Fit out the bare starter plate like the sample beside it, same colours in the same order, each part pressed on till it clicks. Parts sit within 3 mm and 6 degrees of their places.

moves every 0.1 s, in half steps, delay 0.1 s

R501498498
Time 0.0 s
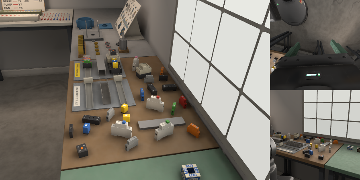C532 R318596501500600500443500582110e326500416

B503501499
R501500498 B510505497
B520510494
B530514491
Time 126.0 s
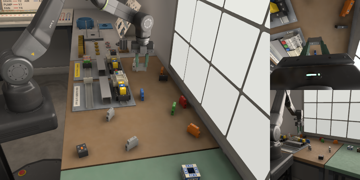C532 R511632520501600500600499507037e439520493

R394474483500494500500
R391482481500494500500
R391490481499494502500
R393498482499494502500
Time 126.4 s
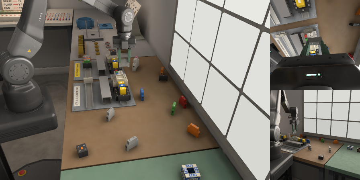C532 R488626516501600500599499511037e422508486

R393508482499494502500
R394516481500494500500
R397528482502494501500
R403542483502494501500
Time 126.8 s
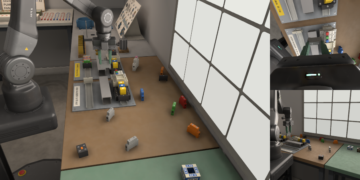C532 R464627512501600500599499516037e408502480

R418560486499496502500
R436570489499496502500
R463564493
R484548496
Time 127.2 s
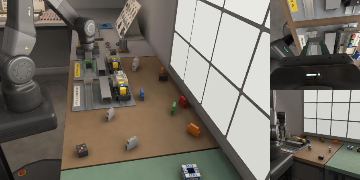C532 R445640509500600499598500520037e405502484

R495524497
R498506499
hold
hold
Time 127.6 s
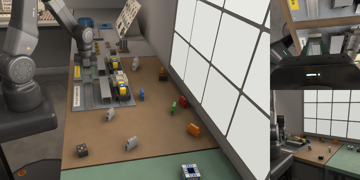C532 R443647509500600500598500520037e408505489

R500506504
R498514508
R499514506
R500512500
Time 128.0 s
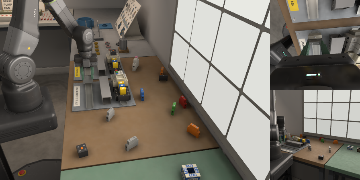C532 R443649510500600500598500520037e409506491

R499514497
R499518497
R499520497
R499526497
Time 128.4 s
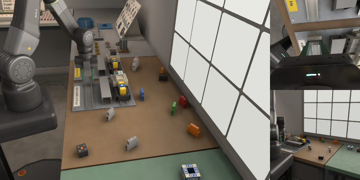C532 R443650511500600500598500520037e411507493

R499528497
R499526497
R499518497
R499508497
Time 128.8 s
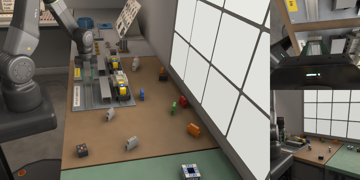C532 R443651511500600501598500520037e411507494

R499500497
R499494497
hold
hold
R499494497500500500510
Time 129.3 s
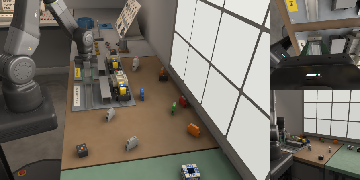C532 R443650511500600501598500520037e411507493

R499494497500500500508
hold
hold
R499494497
R499480497
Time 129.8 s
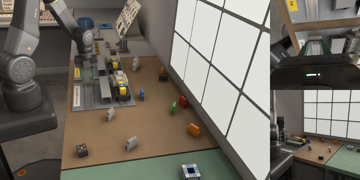C532 R443650510500600501598500520045e410506492

R503464490500498500500
R519458462500486500500
R536460433500472500500
R547474414500464500500
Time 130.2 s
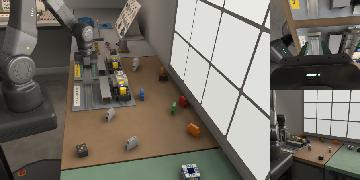C532 R445643507500600501597500525045e407503485

R551490407498462499505
R552500405498460499500
R552504405498460499500
R553508403498460499500
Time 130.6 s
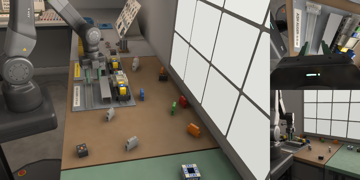C532 R456640487500600501586500551045e410502475

R553512403498460499500
R553514403498460499500
R552516405498460499500
R551516407498462499500
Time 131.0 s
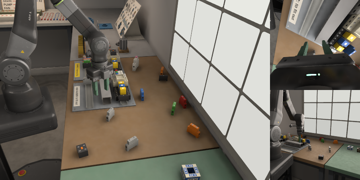C532 R468642466500600501567499575050e420504468

R548516412498464499500
R536514431498472499500
R523510453498482499500
R511504479498490499500
